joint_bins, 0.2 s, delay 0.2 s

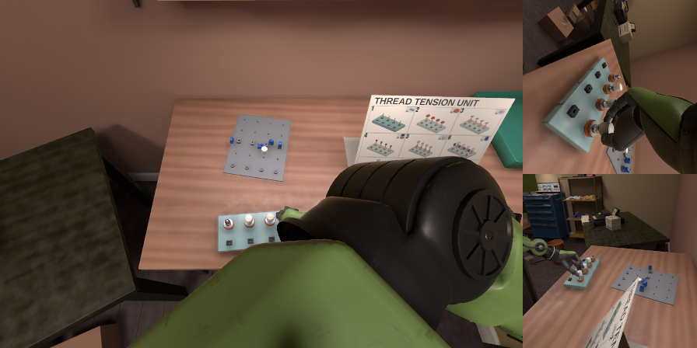R joints -56 28 121 -14 -31, 216 -262 79, 44 -39 -81, 66 75 0, 17, tips 15 31 124, 24 64 126, 6 62 125, -10 40 60. Torso joints 849. Base. Head -40 62. Camera 99 -41 785, 36 -30 -88, -64 -77 0

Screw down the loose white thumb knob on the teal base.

131 129 134 109 154 5 129 130 128 128 127 128 128 127 127 128 129 127 128 128 128 128 128 128
